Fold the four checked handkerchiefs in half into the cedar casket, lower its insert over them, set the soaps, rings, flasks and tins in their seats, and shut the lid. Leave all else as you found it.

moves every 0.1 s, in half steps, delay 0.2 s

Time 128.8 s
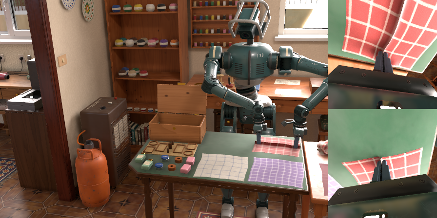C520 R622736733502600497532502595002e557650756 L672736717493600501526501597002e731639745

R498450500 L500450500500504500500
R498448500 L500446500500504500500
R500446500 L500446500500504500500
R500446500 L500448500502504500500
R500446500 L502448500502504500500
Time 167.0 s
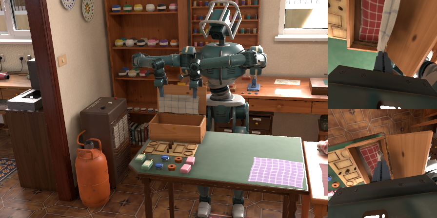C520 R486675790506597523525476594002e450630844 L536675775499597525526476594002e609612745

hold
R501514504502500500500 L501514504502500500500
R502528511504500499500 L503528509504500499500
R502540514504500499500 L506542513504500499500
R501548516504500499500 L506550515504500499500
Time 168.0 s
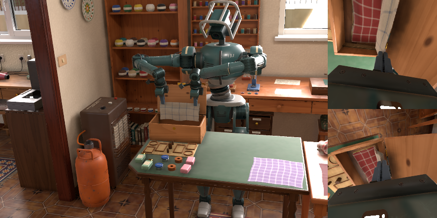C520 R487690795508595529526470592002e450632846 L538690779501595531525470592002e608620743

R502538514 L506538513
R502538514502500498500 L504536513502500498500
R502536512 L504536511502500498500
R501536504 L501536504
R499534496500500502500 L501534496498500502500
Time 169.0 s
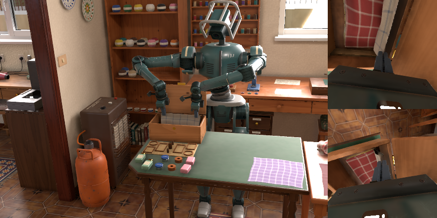C520 R488709796508595529526470592002e450635844 L538709780501595531525469592002e606632743

R493530470492500501500 L493530470491500503500
R493530470492500501500 L493530470491502503500
R493528470491500503500 L491528470491500503500
R491524470491500503500 L491526470491500503500
R491522470491500503500e499496480 L491522470492500501500
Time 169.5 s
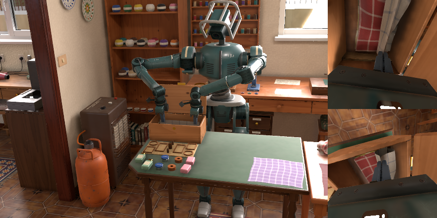C520 R486717788507597523526476594002e450636838 L536717773499597524526477594002e604635744

R491520468491500503500e502500478 L491520468492500501500
R493518468491500503500e501502480 L493518468493500503500
R494518473494500501500e501504484 L494516473493500503500
R495512479494500501500 L495514479494500501500
R498506489 L496508489496500501500
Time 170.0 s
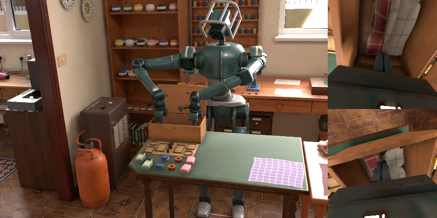C520 R483723780504599516526484595002e450637833 L534723764498598518527484595002e603637745

hold
hold
hold
R497502493498500500500 L499500494
R496504487498500502500 L496502487498500500500
R497504483498500502500 L494504485
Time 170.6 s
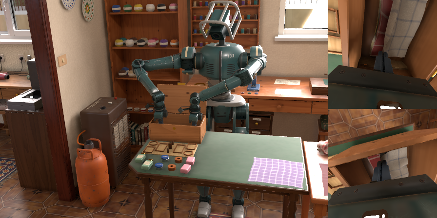C520 R483724778504599514526486595002e450638831 L533724762497599515527486595002e603638745

R496504485498500502514 L496504485498500502514
R498502489 L498502489
hold
R499500496498500500500 L498500498498500500500
R499500496496500499500 L499500496496500499500
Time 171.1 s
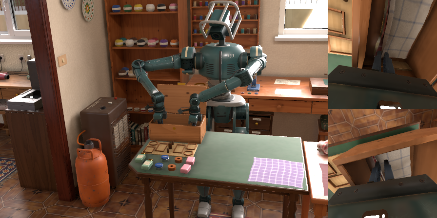C520 R482725775503599512526488596016e451638829 L533725759496599514527488596013e602639745

R497500493496500501500 L497500493496500501500
R497500491496500501500 L497500491496500501500
R498500489496500501500 L498500489496500501500
R498500489 L498500489496500501500
R498500489496500501500 L497500491
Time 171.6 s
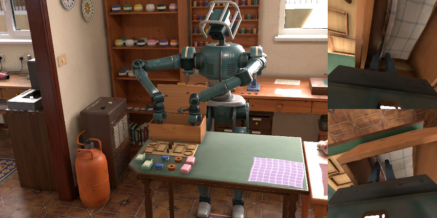C520 R481725773503600509526491596016e451638829 L532725758496599511527491596016e602638746

R497496491 L497498491496500501500
R499482496 L497484493
R498468498 L499468496e500472498
R498460498 L500458498
R500454498500500500506 L500454500500500500506
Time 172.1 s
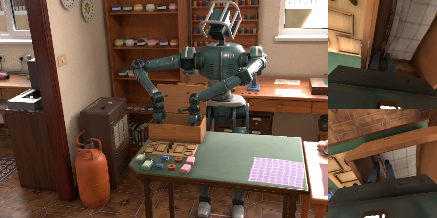C520 R481724771502600506527493596016e451638829 L531724755495600507527494596016e602637745

R500438502 L500438502
R499420504498500502512 L502420502500500500510
R501412504 L503412505
R501410504500500500506 L502410502500500500506
R499408504 L500410502
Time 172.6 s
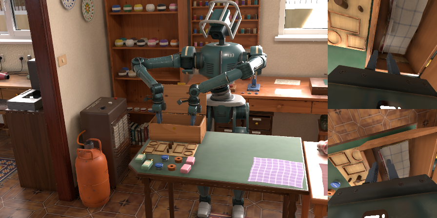C520 R481708771502600505527494596028e450634834 L531709755495600507527495596028e604627744

R499416504 L501416504
R500448502 L501446504
R500482502
R500500500
hold
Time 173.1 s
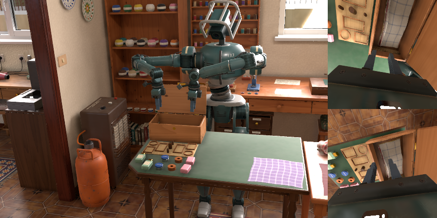C520 R481687772502600505527495596034e450631838 L532687756494600507527495596034e607615744

L500500500
hold
hold
R500500498
hold
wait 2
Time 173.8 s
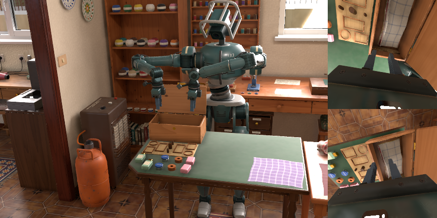C520 R481687772502600505527494596034e450631838 L532687756495600507527494596034e607615744

B501502500
B504508500
B508516500
R502500498500500502500 B512524500
B514529500
B515531500
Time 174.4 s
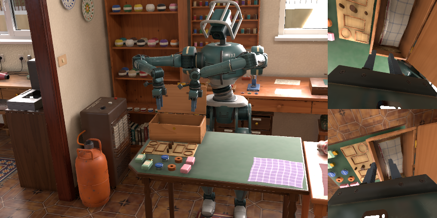C520 R483687770502600505527494596034e453631835 L534687754495600507527495596034e610615742

B515531500
B513527500
B511522500
B507514500
B503506500
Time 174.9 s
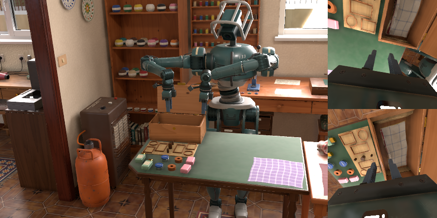C520 R497687759501600505527495596034e466631824 L548687743494600507526494596034e624615731

hold
B500500500
B501502500
B502504500
B502504500
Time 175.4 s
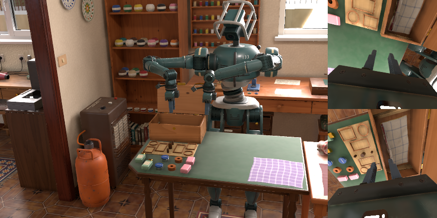C520 R500687756501600505527495596034e469631822 L551687741495600507527495596034e627615729

B502505500
B503506500
B503506500
B503507500
B503507499
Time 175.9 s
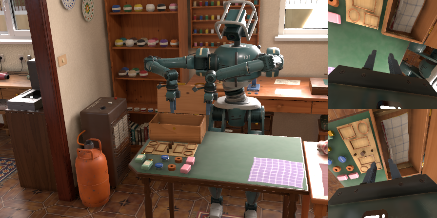C520 R502687755501600505527495596034e471631820 L553687739495600507527495596034e629615727

B504508499
B505508500
B505509501
B504509500
B504510500
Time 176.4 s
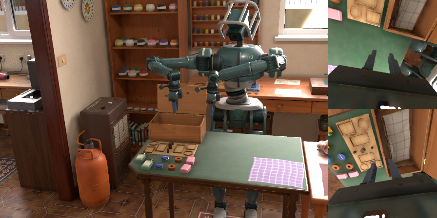C520 R506687752501600505527495596034e475631818 L556687736495600507527495596034e632615724

B505510500
B505510500
B505510500
B505510500
B505509500
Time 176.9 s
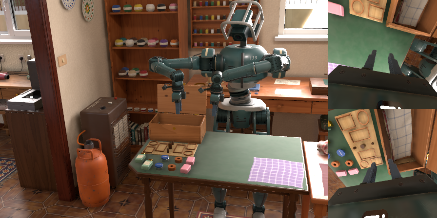C520 R510687748501600505527495596034e479631814 L561687733494600507527494596034e637615721

B504509500
B504509500
B504510500
B505509500
B504508500
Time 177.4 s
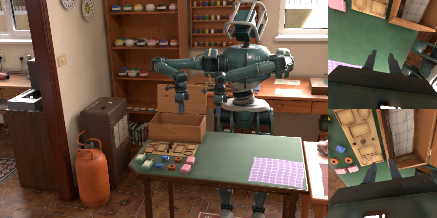C520 R515687745501600505527495596034e484631810 L565687729495600507527494596034e641615717

B504508500
B504507500
B503507500
B503506500
B502505499
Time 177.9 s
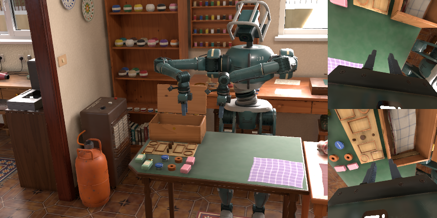C520 R519687742501600505527495596034e487631807 L569687726494600507527495596034e645615714

B502504500
B502504500
hold
B501502500
hold
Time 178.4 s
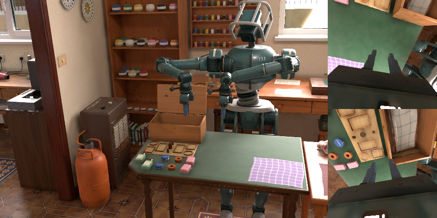C520 R521687740501600505527495596034e490631805 L571687724495600507527494596034e647615712

hold
hold
hold
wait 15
R519502485 L517502483
R538502466498500498503 L538502466498500500503
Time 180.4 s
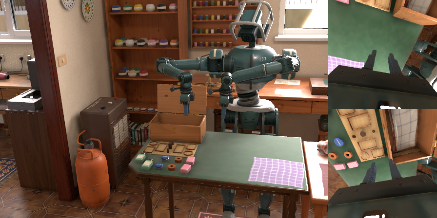C520 R521687740501600505527495596034e490631805 L572687724495600507527494596034e648615712

R559504449499502496500 L558504447498502500500
R569504441497502495503 L567506438498502500503
R573506437497502495500 L572506435498502498500
R574506435497502495500 L574506433498502498500
R574506435497502495500e528494417 L572506433498502498500
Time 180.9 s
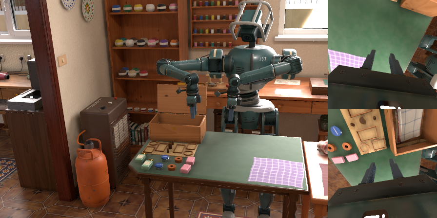C520 R532688730503600504528496596040e492630792 L583688714495600506527496596040e658615708

R574504435497502495504 L572506433498502498504
R576504436497502495500 L572504433496502499500
R575504438497502493500 L574506433496502499500
R573504437495502493500 L572506433
R571504437495502495504 L570506433498502498504e548502502
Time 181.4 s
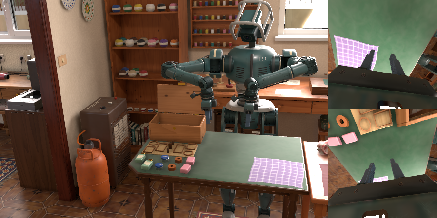C520 R551689712506600501529497596044e500630769 L602690696496600504529497596044e676616705

R571506437497502495500 L572504433496502497500
R574506435497502495500 L574504433
R573506437497502495500 L572506433498502500500
R573506437497502495500 L572508433498502498500
R569514437497502495500 L568514434
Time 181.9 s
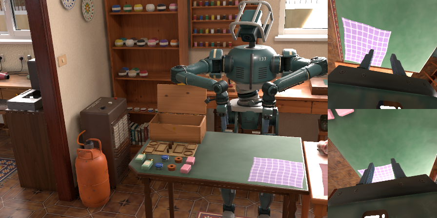C520 R570691695511599498531499595048e514632751 L621691678497600502531499595048e690618705

R567524438497500495503 L565524438498500498503
R565540440497500495500 L563540438
R561550441497500495500 L559550439
R556556442497500495500 L557554439498500498500
R554554442499500496500 L557552441
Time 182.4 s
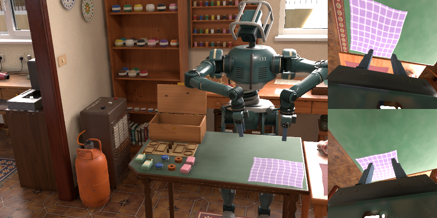C520 R588696678514599496532499595051e532636737 L639696661499600501532499595051e697623706

R547548451499500496500 L547544451
R537538462 L537536462498500500500
R520520479 L518518479
L507506493
R498500498 L500500500
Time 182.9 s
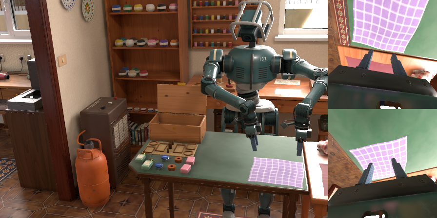C520 R602708664518598495532499595051e554644731 L653709647500600501532499595051e696632705

hold
hold
R500516500 L500516500
R498534500498502500500 L500534498
R498552498 L500554498
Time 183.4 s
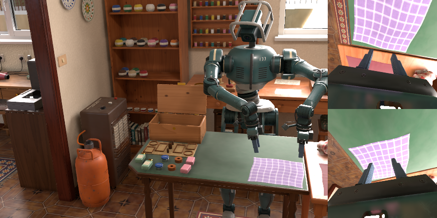C520 R602709663518598494532500595051e556645731 L654710646500600500532500595051e695633705

R499560496498500500500 L500562498
R501560496 L500564500
R500558498 L500560498
R500552500 L498552498
R500546500 L500546500
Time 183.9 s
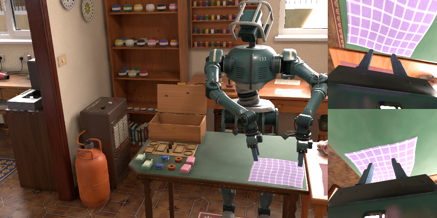C520 R602722663518598493532501595051e559652732 L654723646500600500532500595051e692641705

R500540500 L500540500
R500534500 L500532500
R500524500 L500522500
R500516502500502502500 L500514500
R500510500 L500510500
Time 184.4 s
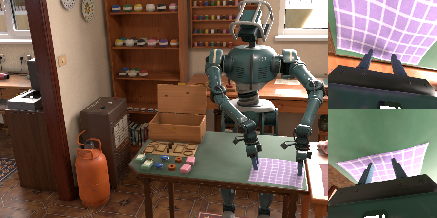C520 R602733662518598493532501595051e566658733 L654735646500600500532500595051e687649705

R500508500500500500497 L500508500
R500508502500500500509 L500508500500500500497
L500508500500500500509
hold
L500508500
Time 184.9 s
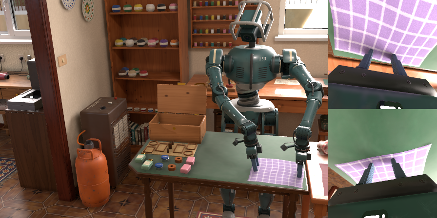C520 R602735662517598492532502595048e567658733 L654736646500600500532500595049e686650706

hold
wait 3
R500508500
R500506500500500500494 L500506500500500500494
hold
hold
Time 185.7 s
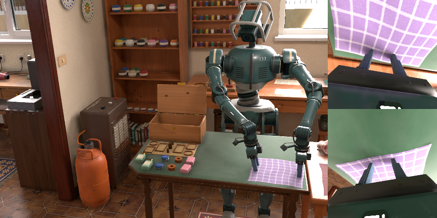C520 R602735662517598492532502595049e567658733 L654736646500600500532500595049e686650706

hold
R498506500500500500493 L500506500500500500493
hold
hold
hold
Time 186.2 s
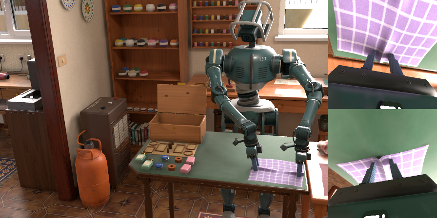C520 R602735663518598492532502595037e567658733 L654736646500600500532500595037e686650706

R498506500502500500494 L500506500500500502493
hold
hold
R500506500500500500500
hold
R500506500500500500493 L500506500500500500493
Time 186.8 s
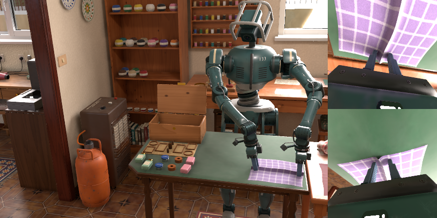C520 R602735662518598492532502595032e567658733 L654736646500600500532500595031e686650706

hold
hold
hold
R500506500500500500493 L500506498500500500494
hold
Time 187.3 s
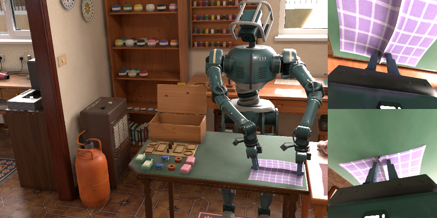C520 R602735662517598492532502595025e567658733 L654736646500600500532500595025e686650706

hold
hold
R498506500500500500493 L500506500500500500493
hold
hold
hold
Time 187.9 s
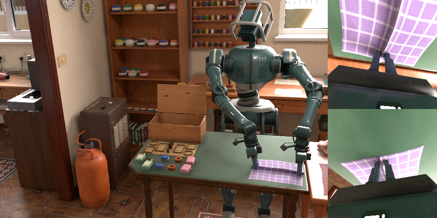C520 R602735662518598492532502595012e567658733 L653736646500600500532500595013e686650706

R498506500502500500496 L502506500502500500495
hold
R500506502500500500497
L500506500500500500500
L500506500500500500495
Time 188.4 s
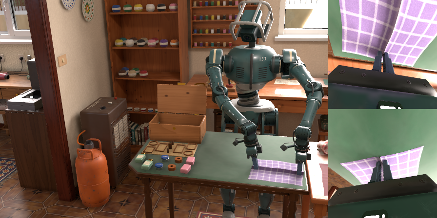C520 R602735662518598492532502595004e568658733 L654736646500600500532500595006e686650706

hold
hold
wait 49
R498492502 L502492500
R498478500 L502478500e512478498
R498458498 L502458500e517464495
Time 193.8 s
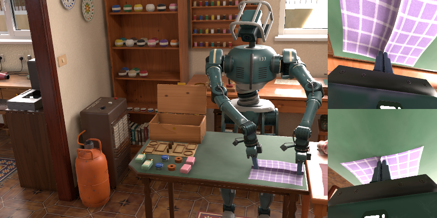C520 R602735662518598492532502595002e567658733 L653736646500600500532500595002e686650706

R500446500 L500446502
R500442500 L500444500
R500444500 L502446500
R500444500 L500444500
R498444500 L500444500
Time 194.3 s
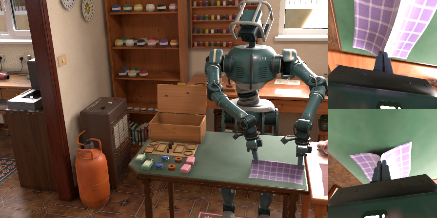C520 R602724662518598492532502595002e560653732 L654726646500600500532500595002e690642705

R500446500 L500446500
R498444500 L500446500
R492444509 L492444509
R483444517500498500500 L485444518
R473444530 L477444531
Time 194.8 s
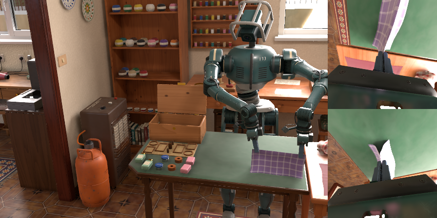C520 R602710662518598492532502595002e555645731 L654711646500600500532500595002e695633705

R467442539 L469444539
R464442543 L464442545
R462440542 L464442545e503458505
R462442542 L464444545
R462444544 L464446545
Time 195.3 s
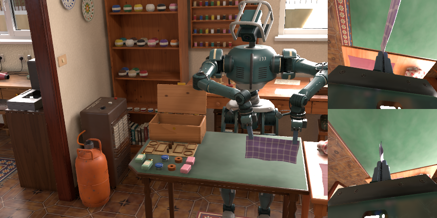C520 R595695671518598492532502595002e540637734 L647696654500600500532500595002e699624706

R460452548e446468530 L462452548e500484502
R455462553504498501500 L457460554502500498500e491472505
R449476560506498501500 L451476563504500499500
R442488567506498501500 L444486570507500497500
R442494569508498501500 L443494574509498497500
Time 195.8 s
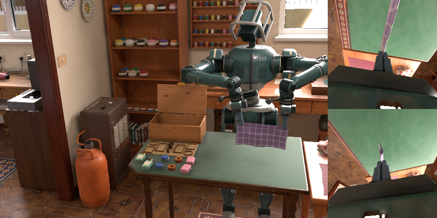C520 R585681684518598493532501595002e524629742 L637683667500600500531500595002e698615707

R442494569508498499500 L443494572508498499500
R441494571508498499500 L443494574506498499500
R441496571508498499500 L443494574507500497500
R441496571508498501500 L441494573507500497500
R442496569508498501500 L441494571508498499500e451486500
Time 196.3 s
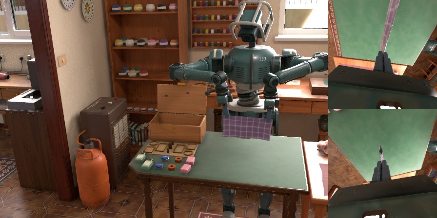C520 R570679702519598499530495595002e508629757 L622680686502600506530494595002e691612707

R441494571508498501500 L443492574506498499500
R441494571508498499500 L443492574507498497500
R442494569508498499500 L441494571509498497500
R442494569510498502500 L441494571508498499500
R441494571510498502500e477492579 L443494574506498499500
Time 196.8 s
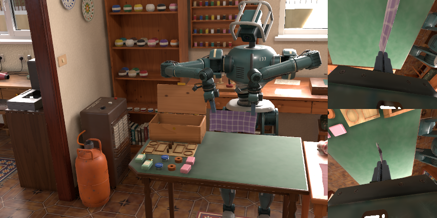C520 R555678722519598505529489595002e497629775 L606678706504599512529488595002e677608707

R441494571508498501500 L443494574506500499500
R441494571508498501500 L441494573507500497500
R441496571508498501500 L441494573509498497500
R441496571508498499500 L441494573508498499500
R442494569508498499500 L441492571506498499500
